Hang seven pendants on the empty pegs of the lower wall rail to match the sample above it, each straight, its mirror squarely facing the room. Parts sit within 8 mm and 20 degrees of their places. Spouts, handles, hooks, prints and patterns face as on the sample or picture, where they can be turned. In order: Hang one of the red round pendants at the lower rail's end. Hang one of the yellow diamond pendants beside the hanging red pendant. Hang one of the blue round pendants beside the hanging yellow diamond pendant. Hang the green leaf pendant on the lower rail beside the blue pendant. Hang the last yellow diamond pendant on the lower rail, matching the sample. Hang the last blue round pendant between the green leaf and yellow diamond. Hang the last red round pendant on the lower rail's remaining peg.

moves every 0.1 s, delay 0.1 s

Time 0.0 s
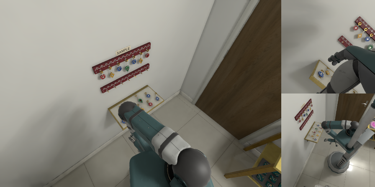C552 R490731311466588533443453567096t515488623i521606624m504606625e485634323 E494552

hold
R500501500
R500503500e500503500
R500507500e500507500
R500510500e500511500
R500513500e500514500
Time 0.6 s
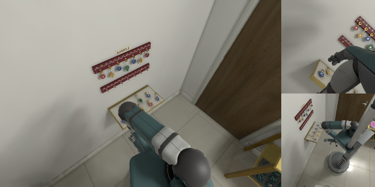C552 R490731311466588533443453567096t515488623i521606624m504606625e485635323 E494552

R500516500e500517500
R500520500e500520500
R500523500e500523500
R501526500e501526500
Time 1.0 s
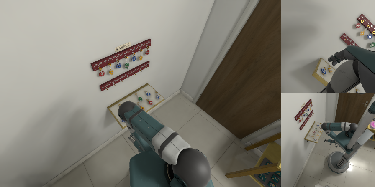C552 R490730311466588533443453567096t515488623i521606624m504606625e485634323 E494552

R501529500e501528499
R500525500e501525499
R500521500e500521500
R500521500e500521500
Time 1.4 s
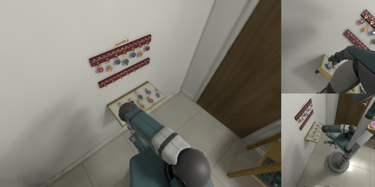C552 R490732311466588533443453567096t515488623i521606624m504606625e485637323 E494552

R500521500e500521500
R500521500e500521500
R500520500e500521500
R500522500e500522500
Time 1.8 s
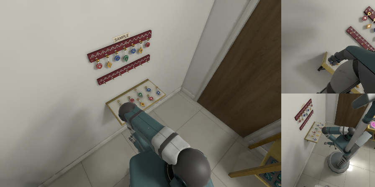C552 R490732311466588533443453567096t515488623i521606624m504606625e485636323 E494552

R500523500e500523500
R500522500e500522500
R500522500e500522500
R500521500e500522500
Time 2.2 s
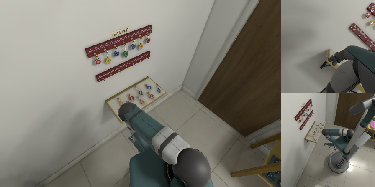C552 R490732311466588533443453567096t515488623i521606624m504606625e485636323 E494552

R500523500e500523500
R500522500e500523500
R500523500e500524500
R500524500e500524500
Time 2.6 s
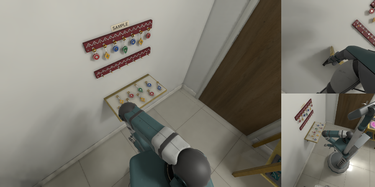C552 R490732311466588533443453567096t515488623i521606624m504606625e485636323 E494552

R500524500e500524500
R500524500e500524500
R501524500e500524500
R500523500e500523500
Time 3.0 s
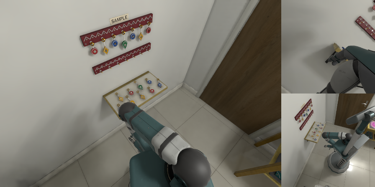C552 R490732311466588533443453567096t515488623i521606624m504606625e485636323 E494552

R500522500e500523500
R500523500e500523500
R500524500e500524500
R500523500e500523500
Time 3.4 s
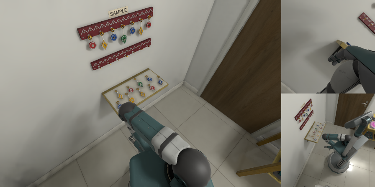C552 R490732311466588533443453567096t515488623i521606624m504606625e485636323 E494552

R500523500e500523500
R500522500e500522500
R500522500e500522500
R501522500e500522500
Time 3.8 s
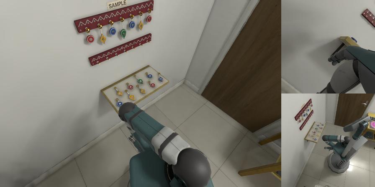C552 R490732311466588533443453567096t515488623i521606624m504606625e485636323 E494552

R500521500e500522500
R500522500e500522500
R500522500e500522500
R500522500e500522500
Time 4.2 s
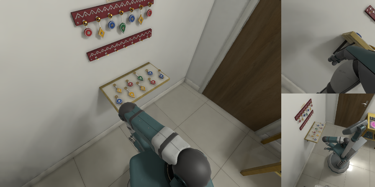C552 R490732311466588533443453567096t515488623i521606624m504606625e485636323 E494552

R500522500e500522500
R500521500e500522500
R500519500e500520500
R500517500e500518501
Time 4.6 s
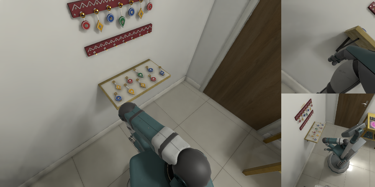C552 R490732311466588533443453567096t515488623i521606624m504606625e485636323 E494552

R500514500e499515501
R500511500
R500507500e500507500
hold
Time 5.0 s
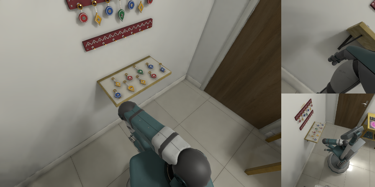C552 R490730311466588533443453567096t515488623i521606624m504606625e485634323 E494552

hold
hold
hold
B500500502
B500500508
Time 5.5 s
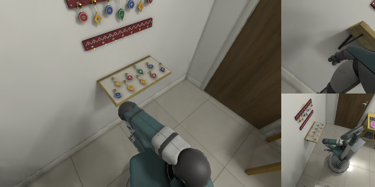C552 R490730311466588533443453567096t515488623i521606624m504606625e485634323 E494552

B500500518
B500500531
B500500542
R500500499 B500500552
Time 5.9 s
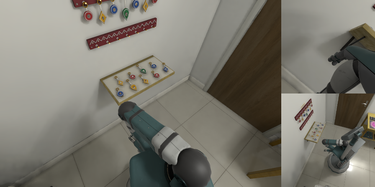C552 R490730311466588533443453567096t515488623i521606624m504606625e485634323 E494552

B500500560
B500500568
B500500574
B500500579
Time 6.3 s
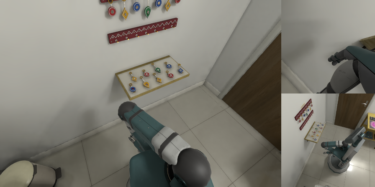C552 R490730311466588533443453567096t515488623i521606624m504606625e485634323 E494552

B500500582
B500500584
B500500584
B500500582
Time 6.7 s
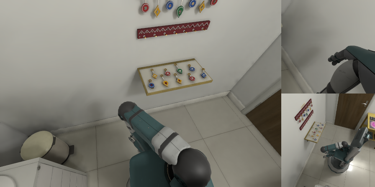C552 R490730311466588533443453567096t515488623i521606624m504606625e483634321 E494552

B500500579
B500500575
B500500569
B500500560
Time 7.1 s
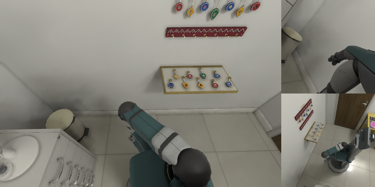C552 R490730311466588533443453567096t515488623i521606624m504606625e485634323 E494552

B500500551
B500500541
B500500531
B500500520
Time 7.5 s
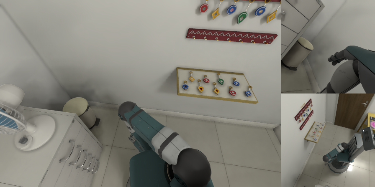C552 R490730311466588533443453567096t515488623i521606624m504606625e485634323 E494552

hold
hold
hold
B500500500 E498500
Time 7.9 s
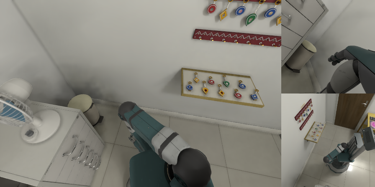C552 R490730311466588533443453567096t515488623i521606624m504606625e485634323 E494552

E486496
E461490
E429482
E396474
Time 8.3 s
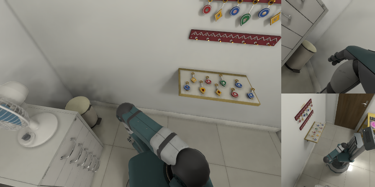C552 R486731310465588532440453565096t515488623i521606624m504606625e481635322 E492551

E369467
E349462
E339460
E339460
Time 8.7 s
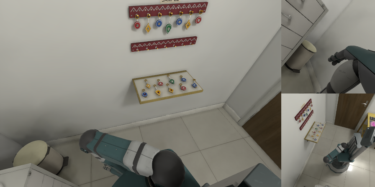C545 R450734293454588512417453530096t515488623i521606624m504606625e439637300 E464544

E350462
E369467
E397474
E432483
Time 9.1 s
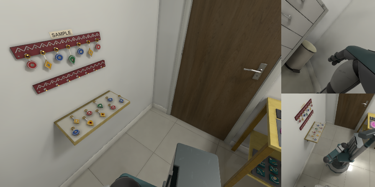C536 R420738247456588482416453474096t515488623i521606624m504606625e407642247 E428535

hold
hold
hold
hold
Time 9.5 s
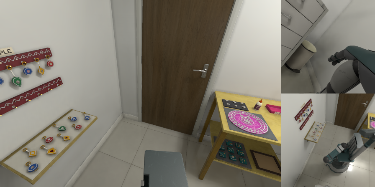C532 R417739227461588472424453456096t515488623i521606624m504606625e404643224 E414532

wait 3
Rm500498500
Ri498500500m500481499
Ri496500500m500456485
Ri495500500m501445462
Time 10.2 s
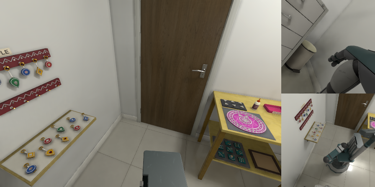C532 R417739227462588472424453455096t515488623i520606624m504594625e404643224 E414532

Rm502459456
Ri498500500
Rm501496487
Rm501498493
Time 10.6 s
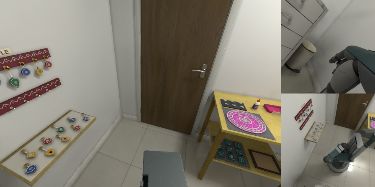C532 R417739227462588472424453455071t515488623i516604624m506544580e404643224 E414532

Rt500501500i499499500m500500495
R497501505500503499500t500511501i499489501
R492504513501507497500t500514501
R485508525502512495500t500515501i500486501
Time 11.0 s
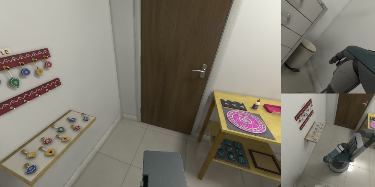C532 R416740228462588473422454457062t515494624i515598625m506544575e404643224 E414532

R479511536502518493500t500513500i500488500
R476512549502523491500t500505501i501493501m500500499
R474513560502528490500t500515500i501484500m500500497
R476513568501530489500t500506500i500495500m501500500
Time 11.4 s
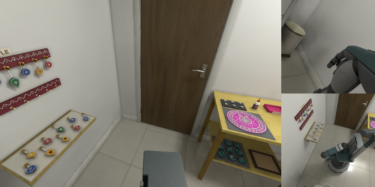C532 R408744244466593486409464479042t515507625i515585626m506544574e395640241 E414532

R480512573500531489500t501516498i501486498m500500498
R486509577499532489500t500496500i500506500m500500502
R491506580497532490500
R496503583497532491500
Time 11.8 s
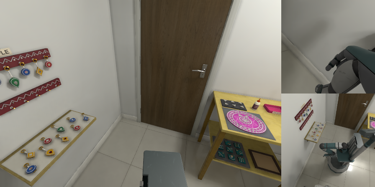C532 R400749273477597497405478521029t516517624i516578625m506544573e390633275 E414532

R501500586496532492500
R508496588496531493500
R514492587496530495500
R520488585496528496500
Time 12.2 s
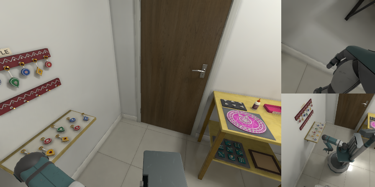C532 R401749307487599498421490561038t515511625i516583626m506544575e399621309 E414532

R524484584496527497500
R529480582497525498500
R534477579498524499500
R539473576498523499500
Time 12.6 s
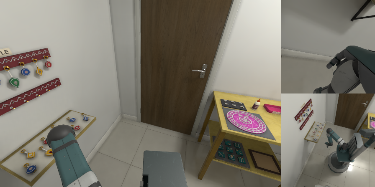C532 R410743339489599497449497586038t515511625i516583626m506544575e419607331 E414532

R542469572498521500500
R545465568499520500500
R548463564500519500500
R551459560501518501500
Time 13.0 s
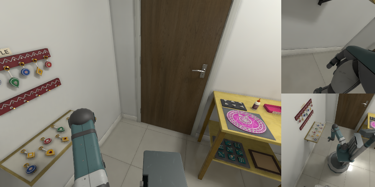C532 R426730368488599497476500597038t515511625i516583626m506544575e441592340 E414532

R552456555501517501500
R554453550501516501500
R555450546502515501500
R555447541503514501500
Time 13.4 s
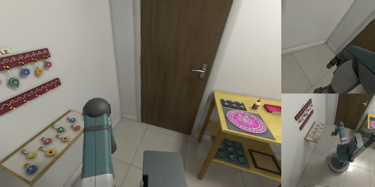C532 R446712390486599501500499600038t515511625i516583626m506544575e459577338 E414532

R555445536503514501500
R556442531503513501500
R555440527504513501500
R554437521504512500500
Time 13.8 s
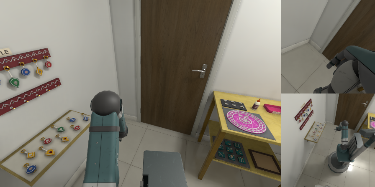C532 R468689405485598508519495598038t515511625i516583626m506544575e473564329 E414532

R552435517504511500500
R550433512505510500500
R548433507505510500500
R542437503505509500500
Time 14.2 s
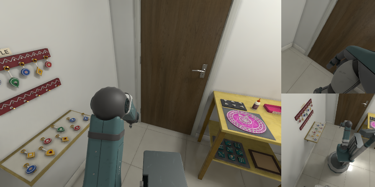C532 R488662411486598517534489593038t515511625i516583626m506544575e480553315 E414532

R535444500504508500500
R526457499503506500500
R518470498502504499500
R511483498
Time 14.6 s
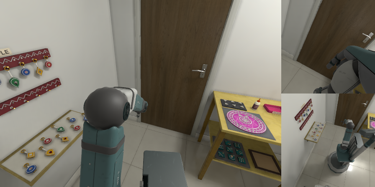C532 R500641412487596523544484588038t515511625i516583626m506544575e482546303 E414532

hold
hold
hold
R500500500
B502500504
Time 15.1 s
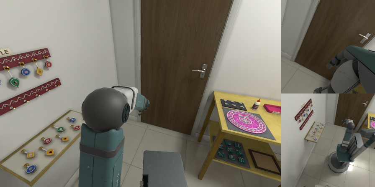C532 R502638412488596524544483588038t515511625i516583626m506544575e482545300 E414532

B507500513
B514500526
R498500500 B521501540
R498500500 B527501552
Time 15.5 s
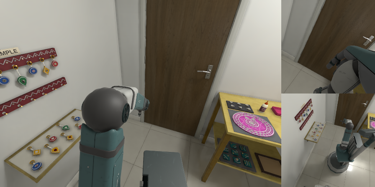C532 R502638412488596524544484588038t515511625i516583626m506544575e483545300 E414532

B532502562
B537502569
R499500500500500500500 B540503576
B542503579
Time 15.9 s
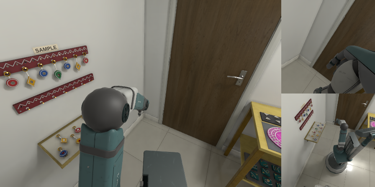C532 R502638412488596524544484588038t515511625i516583626m506544575e484545300 E414532

B543503581
B543503579
B541503577
B538503572
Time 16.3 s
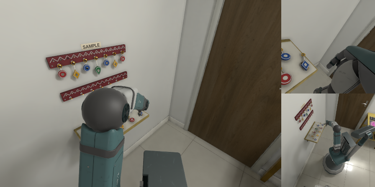C532 R502638412488596524544484588038t515511625i516583626m506544575e482545300 E414532

B534502564
B529502554
B523501543
B516501530
